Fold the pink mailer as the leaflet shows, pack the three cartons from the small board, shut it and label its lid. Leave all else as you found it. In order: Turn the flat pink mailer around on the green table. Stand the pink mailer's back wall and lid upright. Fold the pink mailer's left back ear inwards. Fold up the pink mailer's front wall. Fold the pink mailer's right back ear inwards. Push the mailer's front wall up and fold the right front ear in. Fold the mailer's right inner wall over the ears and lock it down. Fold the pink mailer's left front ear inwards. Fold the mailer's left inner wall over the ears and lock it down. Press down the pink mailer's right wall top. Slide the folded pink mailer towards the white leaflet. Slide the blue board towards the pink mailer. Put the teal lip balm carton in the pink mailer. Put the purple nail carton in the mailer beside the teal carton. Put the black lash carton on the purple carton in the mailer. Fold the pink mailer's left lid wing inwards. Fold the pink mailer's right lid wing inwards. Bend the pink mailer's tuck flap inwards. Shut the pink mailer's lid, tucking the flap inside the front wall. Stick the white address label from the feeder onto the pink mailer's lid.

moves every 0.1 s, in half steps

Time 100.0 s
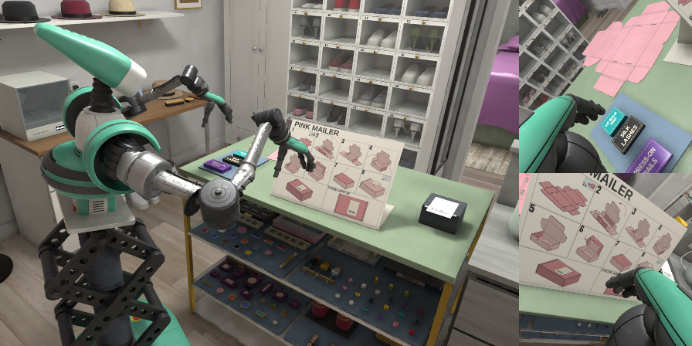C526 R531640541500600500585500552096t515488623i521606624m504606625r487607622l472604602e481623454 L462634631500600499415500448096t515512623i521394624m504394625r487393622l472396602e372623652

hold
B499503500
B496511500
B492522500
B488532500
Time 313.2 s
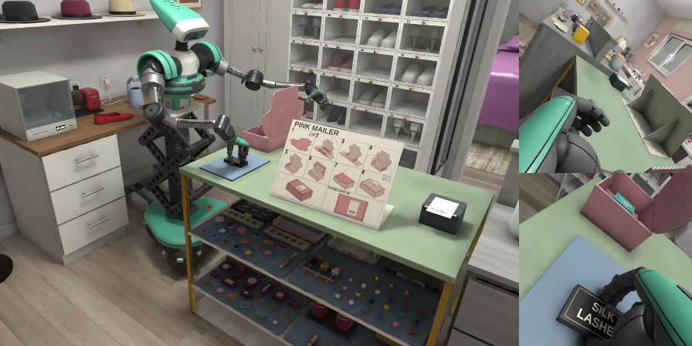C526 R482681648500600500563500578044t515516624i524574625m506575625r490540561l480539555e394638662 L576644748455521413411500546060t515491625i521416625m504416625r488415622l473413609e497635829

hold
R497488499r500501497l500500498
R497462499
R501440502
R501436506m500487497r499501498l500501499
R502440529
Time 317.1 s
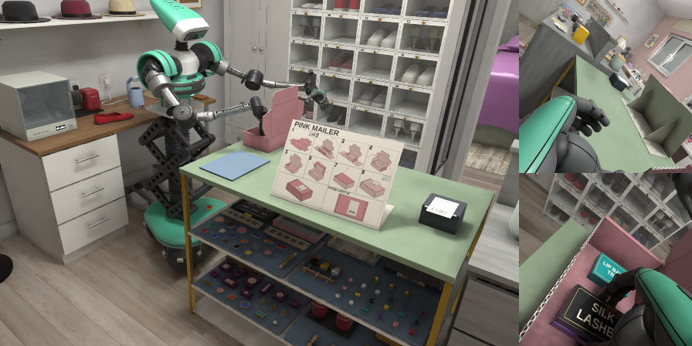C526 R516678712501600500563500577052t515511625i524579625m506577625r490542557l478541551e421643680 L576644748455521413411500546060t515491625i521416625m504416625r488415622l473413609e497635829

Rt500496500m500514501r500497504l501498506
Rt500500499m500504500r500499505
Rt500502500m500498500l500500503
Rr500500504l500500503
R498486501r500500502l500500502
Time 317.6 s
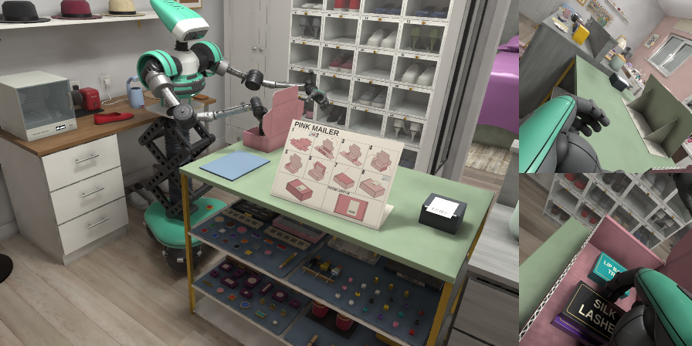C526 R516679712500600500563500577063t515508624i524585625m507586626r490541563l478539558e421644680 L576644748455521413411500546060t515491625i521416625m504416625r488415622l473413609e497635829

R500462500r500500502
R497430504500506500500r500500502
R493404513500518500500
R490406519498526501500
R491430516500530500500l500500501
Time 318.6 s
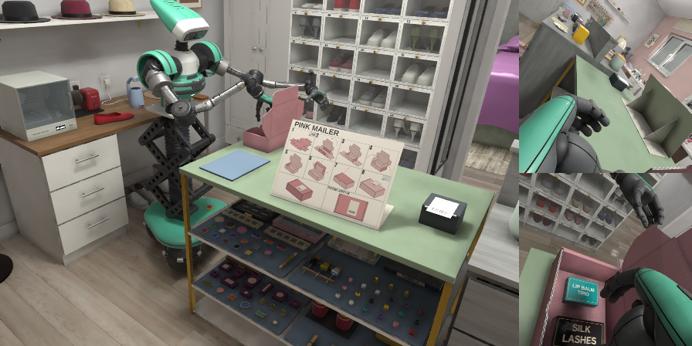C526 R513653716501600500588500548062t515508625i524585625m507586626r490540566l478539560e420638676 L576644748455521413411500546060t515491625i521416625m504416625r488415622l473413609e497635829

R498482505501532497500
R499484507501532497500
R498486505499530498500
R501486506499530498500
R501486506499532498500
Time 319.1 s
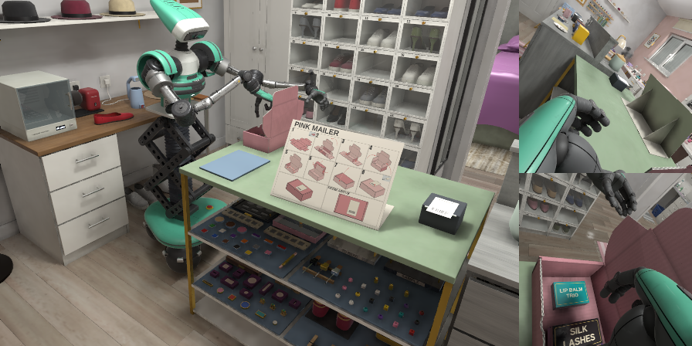C526 R513649718503600499598498521062t515508625i524585625m507586626r490540566l478539560e421638676 L576644748455521413411500546060t515491625i521416625m504416625r488415622l473413609e497635829

R501488506499532498500e511494503
R500490504499530498500
R500492504499530498500
R500492504499532498500
R500492504499532498500
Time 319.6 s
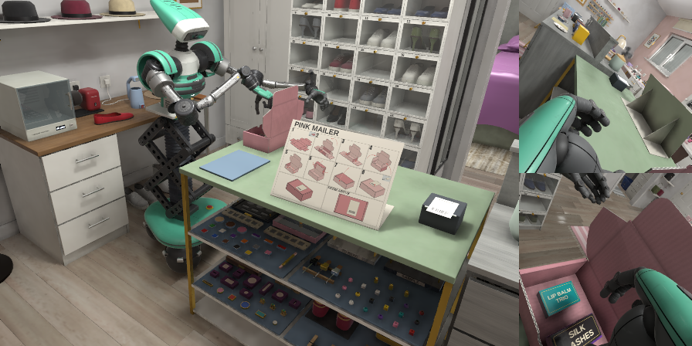C526 R513647719504600498600496492062t515508625i524585625m507586626r490540566l478539560e424638678 L576644748455521413411500546060t515491625i521416625m504416625r488415622l473413609e497635829

R503492505499530498500
R503494505499530498500
R503496505500532500500
R502498504500532500500
R502498504499532498500
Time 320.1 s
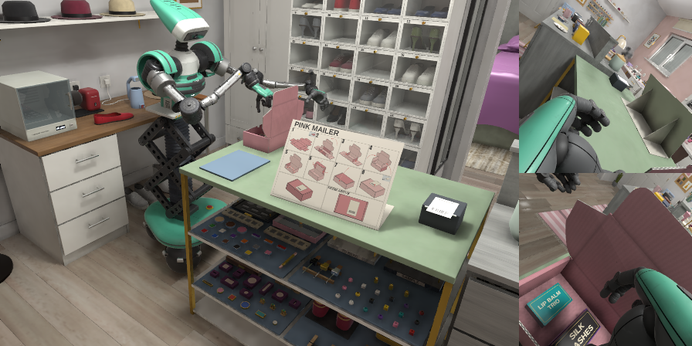C526 R514646720505600497593495465062t515508625i524585625m507586626r490540566l478539560e428637682 L576644748455521413411500546060t515491625i521416625m504416625r488415622l473413609e497635829

R504498503499530498500
R505498504499530498500
R504498503499524498500
R501498502
R499498503500504500500
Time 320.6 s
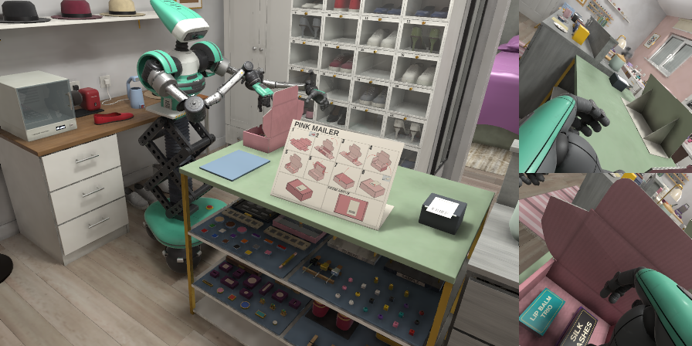C526 R515645721506600496583493445062t515508625i524585625m507586626r490540566l478539560e432637687 L576644748455521413411500546060t515491625i521416625m504416625r488415622l473413609e497635829

R498500501
hold
Ri500502500
Rt500495500i499507501m500503500r500499505l501499501
Rt500488500i498510501m499510500r499501525l502497513
Rt500483499i498516499m498517500r497527550l499509537
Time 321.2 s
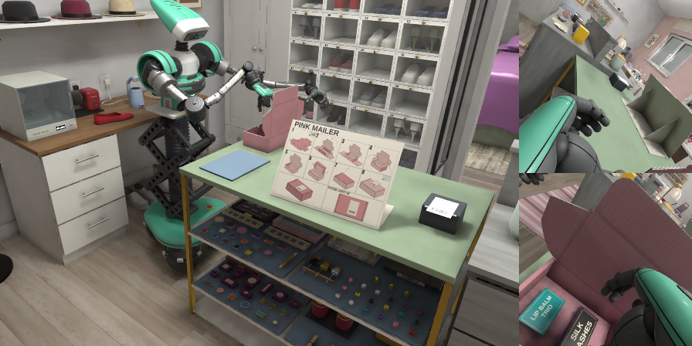C526 R515645721505600496583493445072t515503625i523592626m506589626r490538574l479537563e432637687 L576644748455521413411500546060t515491625i521416625m504416625r488415622l473413609e497635829

Rt500484499i498514498m498517500r497556549l493542547
Rr499557530l491562530
Rr500538507l494555506
Rr500520498l499527495
Rr500511498l501511495
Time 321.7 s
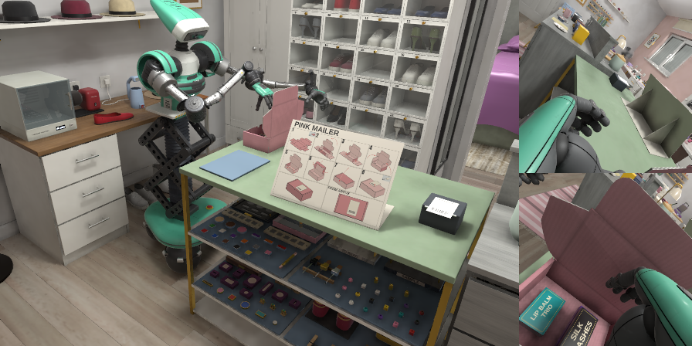C526 R515646721505600496583493445096t515488623i521606624m504606626r488600623l471600605e432637687 L576644748455521413411500546060t515491625i521416625m504416625r488415622l473413609e497635829

R509480500t500510501i500495501m500495499r500496499l501492503e509472491 L505500502
R522448499t500516501i500489501m500489499r500489500l501490504e524432485 L514502506
R536422499t500515501i500488501m500489500r500488500l500490504e531402486 L516502505
R539412502499498498500t500513500i500488500m500487500r500489500l499491501e529392491
R539406504501496497500t500513500i500489500m499488500r500489500l499491500e523390497
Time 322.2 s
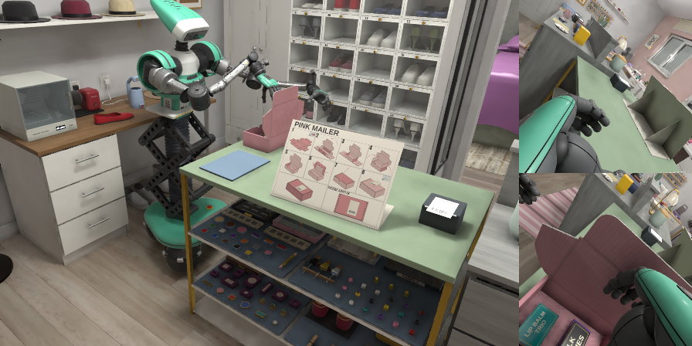C526 R521632721505600496583493445073t515504624i521592626m505593625r488592622l473587610e438619685 L578644749455521413411500546060t515491625i521416625m504416625r488415622l473413609e499632825

R533398507500494496500t500514500i500489500m499488500r500488500e518388504
R534398509498492496500t500513500i500489500m500488500r500488500l500491499e516400517
R537412510498492496500t500510500i500489500m500488500r500488500l500496500e514428527
R552444509498492496500t500507500i500488500m500488500r500489500l500496500
R575480505498494496500t500502500i500497500m500499500r500496500l500499500
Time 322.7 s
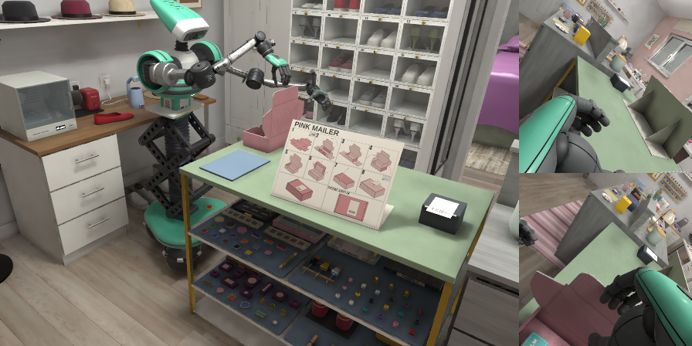C526 R532610723508600495586491451037t515522624i521574626m504574625r488573622l472575609e443597690 L578644749455521413411500546060t515491625i521416625m504416625r488415622l473413609e498632825

R586508504499496498500t501515497i500492498m500497499r500497500l500496500
R581524503t500502500i500497500m500497500l500497500e524484562
R556534500501498497500t501508498i500493499m500495499e516486539
R527542499t499494502i500501501m500500501e500496504
R506556499t500496501i500501500m500499500e496506484
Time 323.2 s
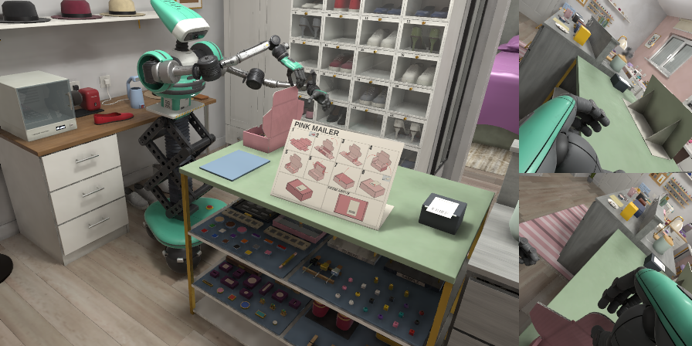C526 R548616724508600495588491453024t516530623i521567625m504570625r488570622l472572609e448594703 L579644749455521413411500546060t515491625i521416625m504416625r488415622l473413609e499632825

R499570498499500498500e495514478
R497560499t500498500e494516480
R498532501
hold
hold
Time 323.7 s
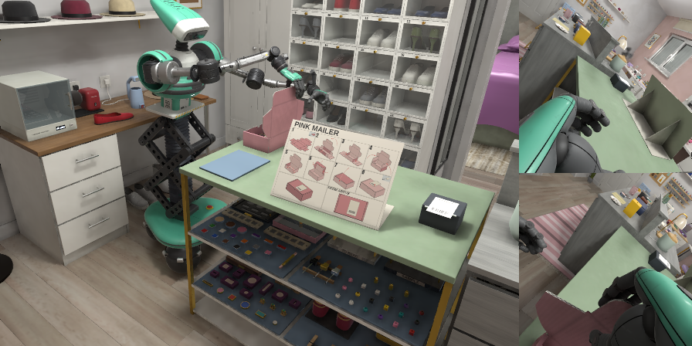C526 R548627724509599495588490453030t515525624i521569625m504569625r488570622l472572609e447596699 L579644749455521413411500546060t515491625i521416625m504416625r488415622l473413609e498632825

hold
L500500500
Rt500503500i500498500m500498500r500497500l500497500 L499500494
R500500500t500505500i500496500m500496500r500494500l500495500 L492502463496500502500
Rm500496500l500495500 L484504436493500504500
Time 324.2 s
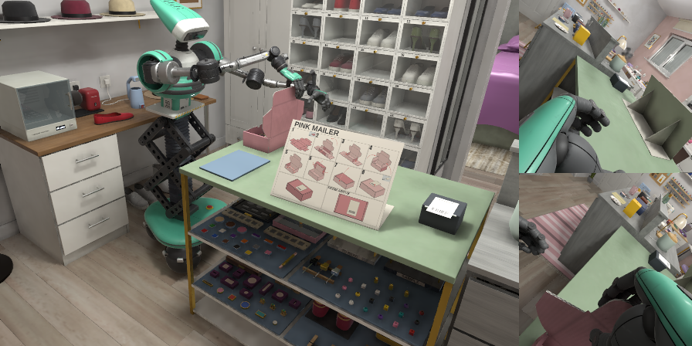C526 R548627724509599495587490453026t515527624i521568625m504568625r488568622l472569609e447596699 L578645746455520413411500546060t515491625i521416625m504416625r488415622l473413609e498632824

Rt500504500i500496500m500496500r500494500l500495500 L487502446
Rt500504500i500496500m500496500r500494500l500495500 L495500478
Rt500504500i500496500m500496500r500494500l500494500
Rt500504500i500496500m500496500r500494500l500494500 L499500503
Rt500504500i500496500m500496500r500494500l500494500
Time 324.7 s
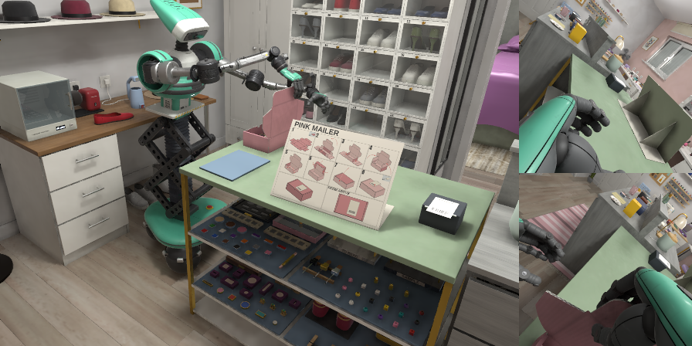C526 R548627724509599495587490453014t515533624i521562625m504562625r488558622l472561609e447596699 L576645739455517413411500546060t515491625i521416625m504416625r488415622l473413609e498633820

Rt500504500i500496500m500496500r500494500l500494500
R499502498t500504500i500496500m500496500r500494500l501494500
R499504498t500504500i500495500m500495500 L496498497
R498506501t500505500i500495500m500495500 L476498481
R498504501t500505500i500495500m500495500 L456500469
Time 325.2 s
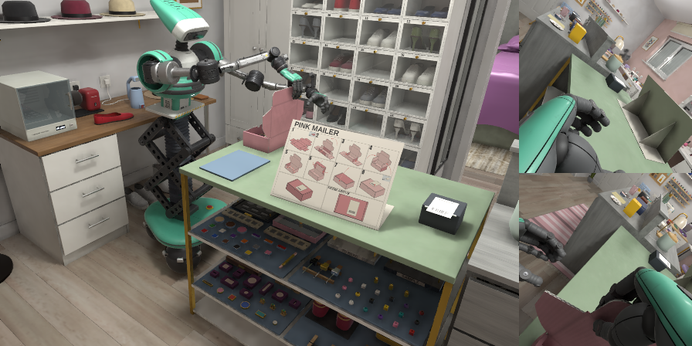C526 R548628723509599495587490453002t515538625i521556626m504555625r488551622l473553609e447597699 L575645738455517413411500546060t515491625i521416625m504416625r488415622l473413609e497635822

Rt500501500i500499500m501500500r500499499l500498500 L442500488500498500500
R500502500t501513495i499493497m500498499 L437498518
Rt503527487i499486493m500495496 L430500521e470534584
Rt505536480i499483491m500492495r501494497l500498499 L425500503
Rt505535481i499485493l501497499 L427500477
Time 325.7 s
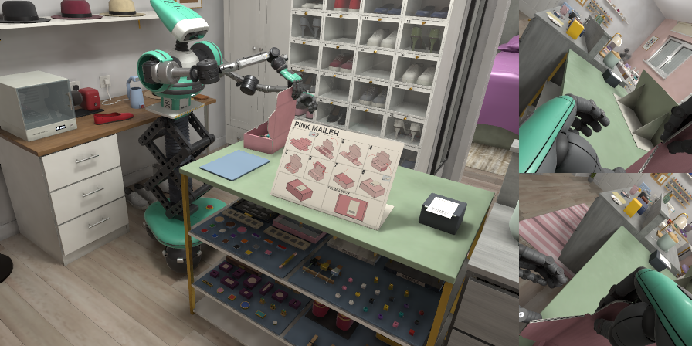C526 R548628724509599495588490453000t515540624i520552624m504553624r487552622l472553610e447597699 L558645738456517412411500545057t515488625i521416625m504416625r488415622l473413609e489645840

Rm501492496 L436500457500502500500t499504499
Ri501484493l502497499 L454500438t499505499
L472500429
Rl501497499 L494500424t500504500
L513498430
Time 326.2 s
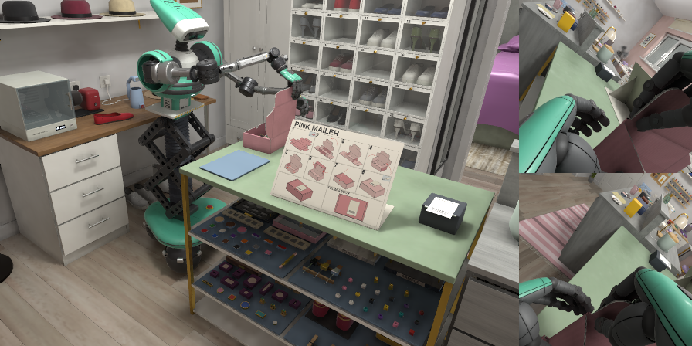C526 R548628723509599495588490453000t515541624i519553625m504553624r487551622l472552609e447597699 L548645725455517413411500546061t514492624i521416625m504416625r488415622l473413609e489647835

L514498454
Lt501499501
Lt501497501
Ri501482491 Lt501496501
Lt501495501
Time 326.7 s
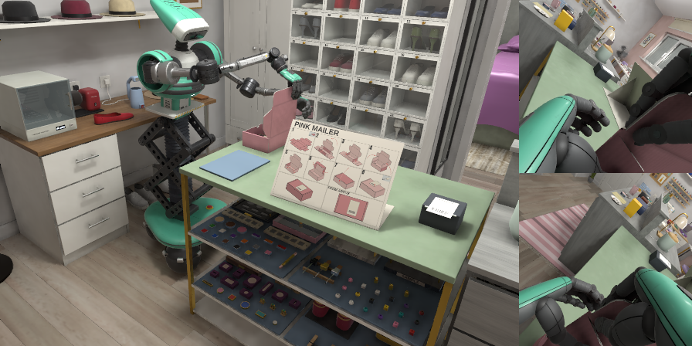C526 R548628724509599495588490453000t515541624i519554625m504553624r487550621l472550609e447597699 L550645718455517413411500546063t514494624i521416625m504416625r488415622l473413609e490646829

R500500500500500500500 Lt501495500
Lt501495500
hold
Lt501496500
hold
Lt501496500
hold
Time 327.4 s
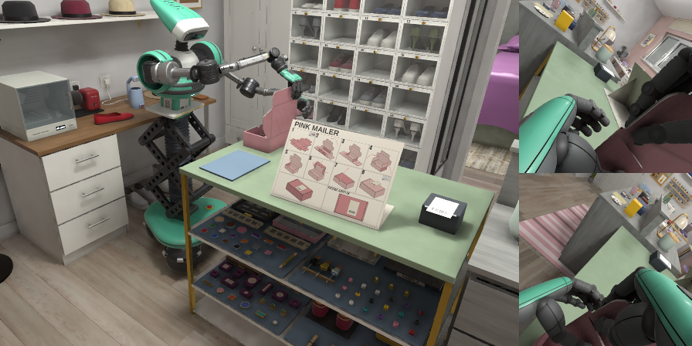C526 R548628723509599495588490453000t515542624i519554625m504552624r487550621l473550609e447597699 L550645717455517412411500546060t515491625i521416625m504416625r488415622l473413609e490646829

hold
Rl499500500
hold
L497500504
L491500530t501496500
L486498559e490502562
L498498578
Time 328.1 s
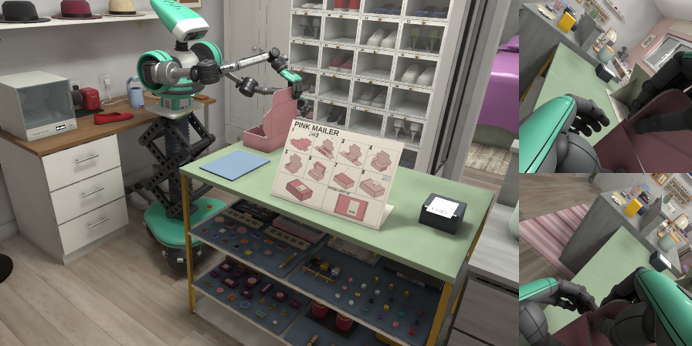C526 R548628723509599495588490453000t515542624i519554625m504552624r487550621l472550609e447597699 L549645723455517412411500545058t515489625i521416625m504416625r488415622l473413609e489647836

L517500579
L543500577t500501500
L555498570t500503500
Rt504532483m500493497l501500500 L540496547
hold
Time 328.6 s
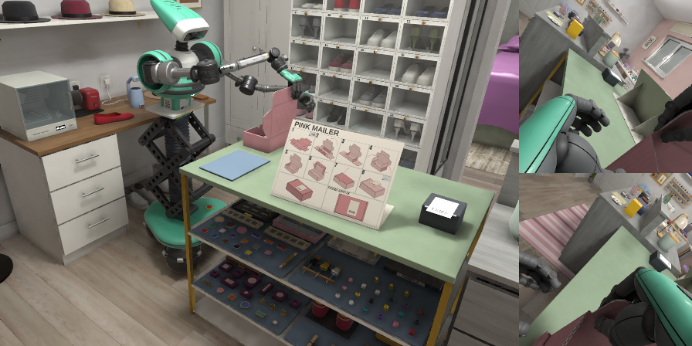C526 R548628724509599495588490453000t515541624i519554625m504552624r487550621l472550609e447597699 L558645741455517412411500546059t515490625i521416625m504416625r488415622l473413609e488646842

hold
hold
hold
Rt502525488i501485493m501495497r501497499 L503482519509502495500t500497500i500503500m500503500r500503500l500502500
Rt501509497i501495498m500498499r500499500 L507464535519504488500t500492500i500509500m500508500r500508500l500508500
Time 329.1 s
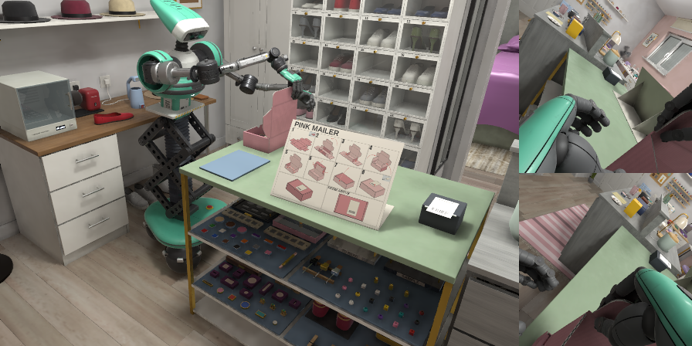C526 R548628723509599495588490453000t515541624i520554625m503552624r488550621l472550609e447597699 L558642744455522413411500546057t516489625i521418625m504417625r488417622l473414609e489644843

Rt500499500i499500500m500501500r500501500l500501500 L508452541524504485500t500488500i500513500m500512500r500512500l500511500
R498492501t500499500i499501500m500501500r500501500l500502500 L505454536523506488500t499489500i500511500m500512500r500512500l500511500
R498452501t500499500i499502500m500502500r500502500l500503500 L503454528523506488500t500497500i500501500m500501500r500506500l500506500e517450520
R499410498500498500500t500499500i499502500m500503500r500503500l500503500e500452518 L500454518524506485500t501486497i500507499m500503499r500504500l500504500
R496406497502498499500t500495500i499506500m500507500r500508500l500506500e497448515 L497452508524506485500t500498500i500502500m500502500
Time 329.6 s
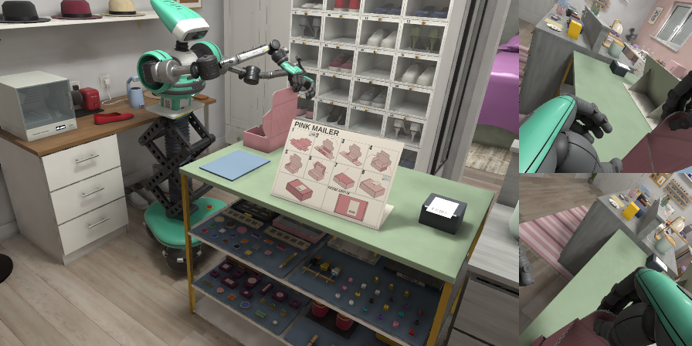C526 R548617723509599495588490454003t515538624i519557625m503555624r487553621l473553609e447592700 L559632751455545423414501551030t516474624i521430625m504428625r488430622l473427609e493632849

R492432493505500497500t500488500i500511500m500512501r500513500l500512500e493468499 L496454500521506484500t500493499i500504500m500504500r500501500
R478460475512502493500t500483500i502516500m500514500r500517500l499517501e480488458 L494450492520504483500t501484495i499509498m500507498
R462480450520504491500t500481500i502518500m501514500r500518500l499520501 L492450484520504483500t500502500i500499500m500501500
R443488426524506490500t500481500i502519500m501516500r500518500l498520501 L489444479520504483500i500497501
R428494411526506489500i501512500m500515501r500515500l500516500 L484450474520506483500t499512503
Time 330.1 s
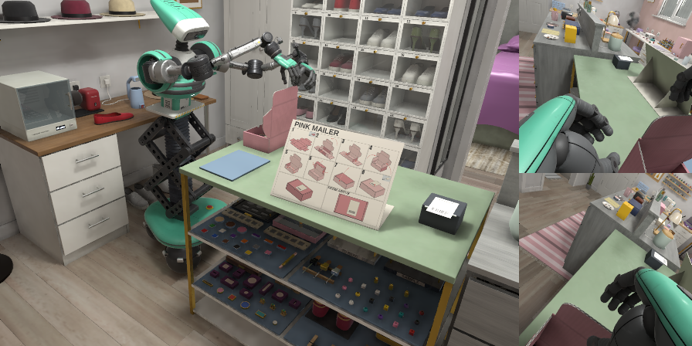C526 R541609715515599507586491450044t515517624i520578625m504574625r487576622l471577610e439590687 L558621749459562433416503554023t516470623i521433625m504432625r488430622l473428609e498622847

R424496407526504489500l501510499e418532392 L482452474520506483500
R428498411524504490500m500505500e416530409 L481458472520506483500m500499500
R439500424524506490500e421532428 L480466470520506483500
R449504434524506490500e427534443 L479474468520504483500
R455506440525506487500e426532451 L479482464520504483500
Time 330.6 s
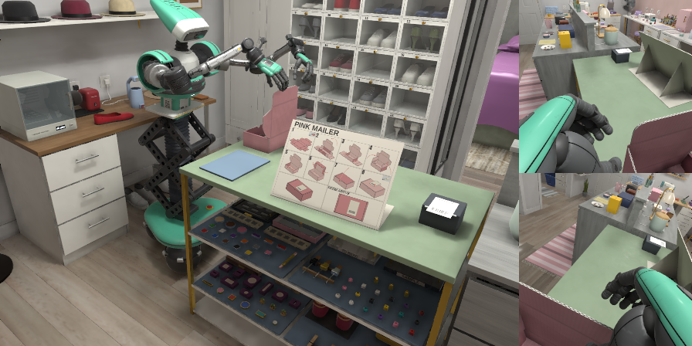C526 R525608695526593527583493444060t515509624i521584625m504585625r487585621l472587609e419599665 L553612742467579448419505559030t515476624i521431626m504431625r488430622l473428609e501614839

R458506441525506487500 L475486457519504481500
R458510443523506488500 L469492446519506481500
R460510446523506488500 L465490437519506481500
R462512450523506488500 L461492430519504481500
R466514452523506488500 L459492427519504481500e501468443
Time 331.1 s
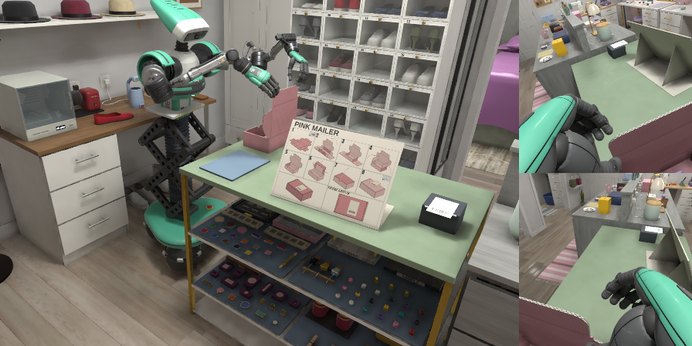C526 R515611680539580545579497438060t515509624i521584625m504585625r487585621l472587609e401607656 L545610726481592466424508564030t515476624i521431626m504431625r488430622l473428609e504608828

R469516455522506486500 L457494423517504482500e499468437
R472516456522506486500 L454496422517504482500e496468432
R478520458522504486500 L452500421517504482500e491472432
R481522460524504485500 L448498419517504480500
R485526463523506483500 L442502411515504481500
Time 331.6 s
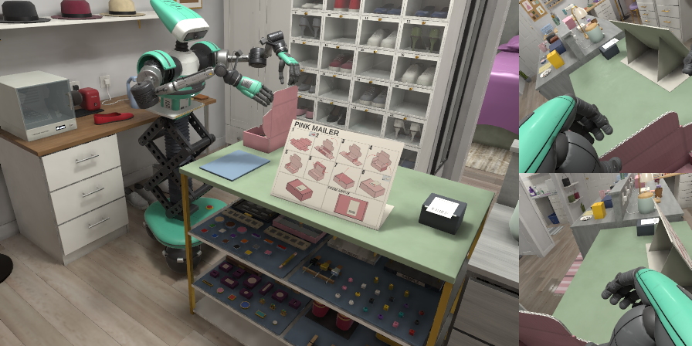C526 R509615669551564558575500434060t515509624i521584625m504585625r487585621l472587609e386612653 L534609706496598482428509568030t515476624i521431626m504431625r488430622l473428609e502599810

R484534465520506483500 L434506406514502484500
R486540465517506482500 L440508416512502485500
R487546466519506481500 L452510435512502485500
R489554470519504481500 L472516465508502489500
R491560471519504481500 L489526488503502494500
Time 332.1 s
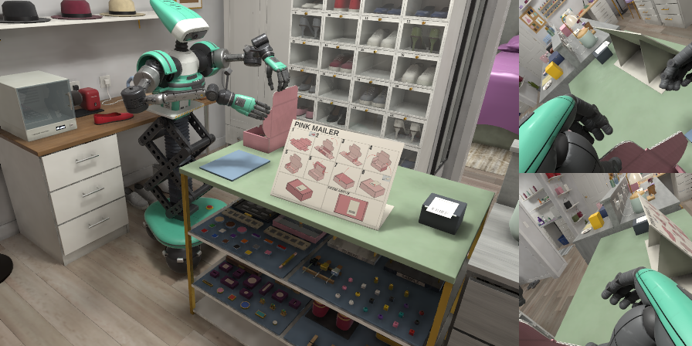C526 R507626660562544565572500431060t515509624i521584625m504585625r487585621l472587609e376617653 L522613690507599492430510571030t515476624i521431626m504431625r488430622l473428609e496595791

R494562472519506481500 L502540499
R498566474519506481500 L503552501e508520511
R500572475519506481500 L500564500
R501570477518506483500 L500566500
R499546485511504490500 L500544500
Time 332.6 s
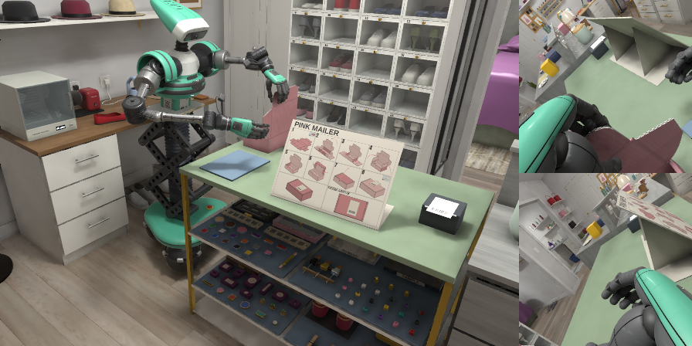C526 R507641654570524567569500428060t515509624i521584625m504585625r487585621l472587609e373630657 L523626689507599492431511571030t515476624i521431626m504431625r488430622l473428609e497601794

R500516496 L501516502
hold
hold
hold
hold
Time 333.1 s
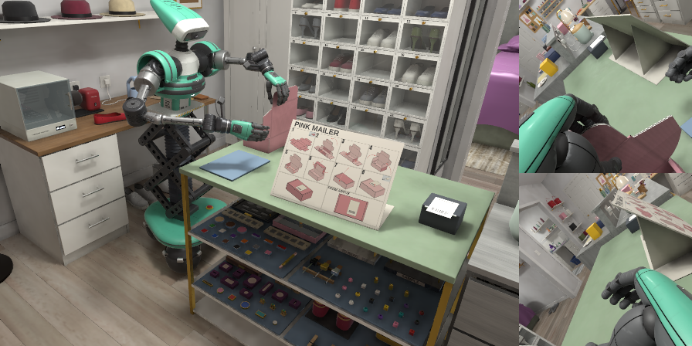C526 R507643654571522567568500427060t515509624i521584625m504585625r487585621l472587609e373633658 L523628690507599492431511571030t515476624i521431626m504431625r488430622l473428609e498603794

R529502516503500496500 L499500498t500495500i500506500m500505500r500505500l500504500
R554504530506502494500 L497498499
R547504525504502495500 L497500499i500506500r500505500l500505500
R519500510 L497500499500502500500t500496500i500506500m500505500r500505500l500505500
Lt500496500i500506500m500505500r500505500l500505500
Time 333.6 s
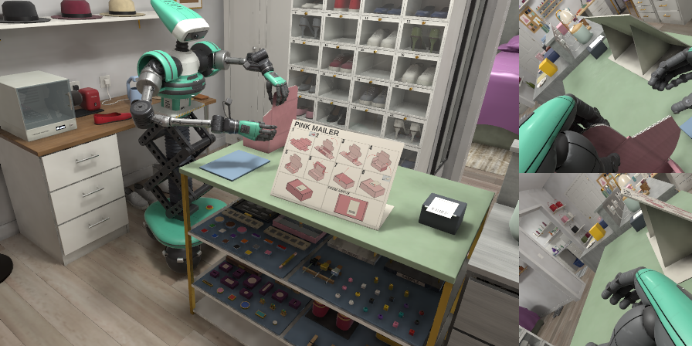C526 R515644658572518567568500427060t515509624i521584625m504585625r487585621l472587609e380636659 L523628689507599492431511572019t515471624i521438626m504436625r488436622l473433609e498603794

Li500506500m500505500r500505500l500505500
Lt500496500i500507500m500505500r500505500l500506500
Lt500496500i500506500m500505500r500505500l500505500
L503502501t500496500i500507499m500505500r500506500l500506500
R502500504 L500504500t500496500m500505500r500506500l500506500
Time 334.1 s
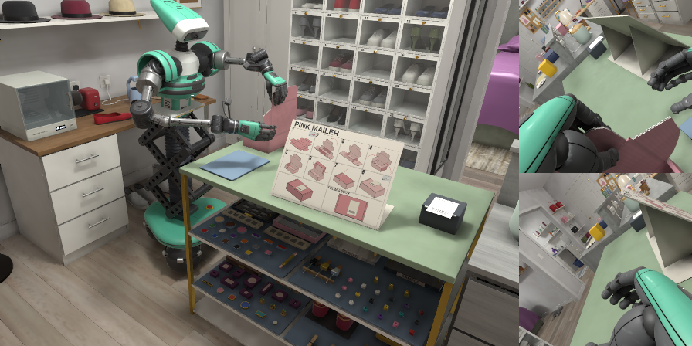C526 R515644658572518567568500427060t515509624i521584625m504585625r487585621l472587609e380636659 L522628689507599492431511572003t515465624i521448626m504445625r488445622l473442610e497603794

R514500527e510484493 L500504500t500496500i500502499m500505500r500505500l500506500
R521498552e516466487 L498506501t500494498i500504498m500501499r500506500l500507500
R499496562e496448480 Lt502481492i499511495m500503497
R471496561e478430475 Lt504470485i498518492m500505496
R465500562e482424478 Lt504467483i498520491m501506497
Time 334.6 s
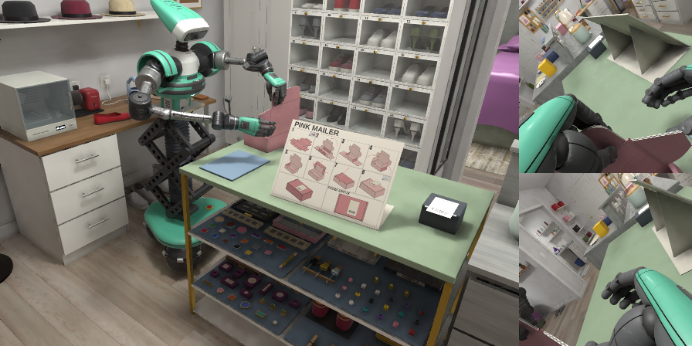C526 R513643671572517567568500426058t515512624i521584625m504585625r487585621l472587609e379625655 L522629689507599492431511572000t515461623i522449625m504449623r487450623l472449610e498603794

R477500560500500500500t499498500e494434485 Li498520491m501506497r501508496l501502499
R499504566t500496500e518454491 Ll501504498
R519504569t500494500e538470496
R540502567t499493500 Li499518491
R557502556t499493500 Ll502503499
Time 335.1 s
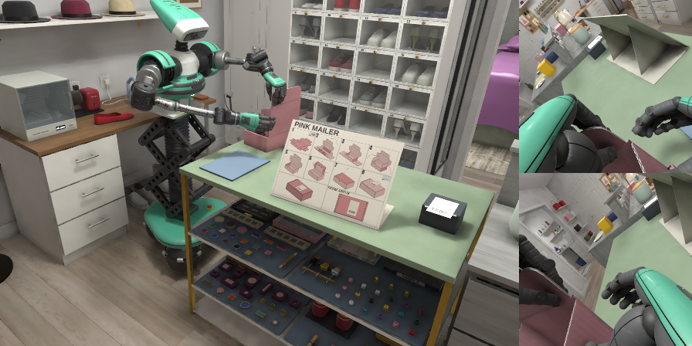C526 R516643686572517567568500426060t515509624i521584625m504585625r487585621l472587609e384614653 L522629689507599492432511572000t514462624i521450625m505449623r486451622l471450609e498603794

R569502536
R574502515
R557500501
R529500498t501502500
R508500498t501503500
